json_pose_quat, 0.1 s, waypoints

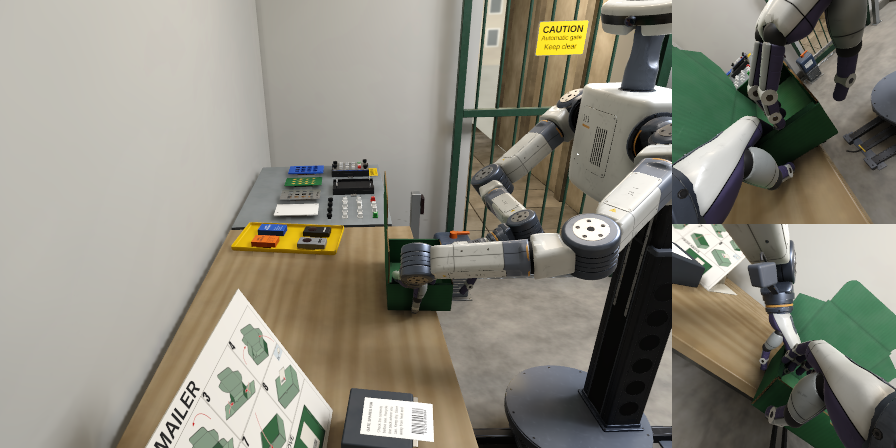R 526 210 919, 42 4 -91, 91 3 42, 67, tips 15 7 124, 22 93 125, 4 86 125, -13 87 122, -28 89 109. L 612 219 866, 1 -8 -100, 5 100 -8, 15, tips 15 -36 124, 21 -65 125, 4 -66 125, -13 -69 121, -28 -71 110. Base. Camera 787 1167 1528, 1 -91 -42, -100 0 -3
{"right": {"position": [0.526, 0.210, 0.919], "rotation": [0.142, 0.678, 0.703, 0.163], "gripper": 0.067, "thumb": [0.015, 0.007, 0.124], "index": [0.022, 0.093, 0.125], "middle": [0.004, 0.086, 0.125], "ring": [-0.013, 0.087, 0.122], "little": [-0.028, 0.089, 0.109]}, "left": {"position": [0.612, 0.219, 0.866], "rotation": [0.004, 0.024, 0.999, -0.038], "gripper": 0.015, "thumb": [0.015, -0.036, 0.124], "index": [0.021, -0.065, 0.125], "middle": [0.004, -0.066, 0.125], "ring": [-0.013, -0.069, 0.121], "little": [-0.028, -0.071, 0.110]}, "base": [0.000, 0.000, 0.000]}

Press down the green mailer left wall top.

{"right": {"position": [0.521, 0.202, 0.937], "rotation": [0.129, 0.680, 0.708, 0.139], "gripper": 0.057, "index": [0.021, 0.071, 0.125], "little": [-0.027, 0.088, 0.110]}, "left": {"position": [0.613, 0.221, 0.887], "rotation": [0.002, 0.024, 0.999, -0.035], "gripper": 0.055, "thumb": [0.015, -0.011, 0.124], "index": [0.021, -0.081, 0.126], "middle": [0.004, -0.081, 0.125], "ring": [-0.013, -0.082, 0.121], "little": [-0.028, -0.083, 0.109]}}
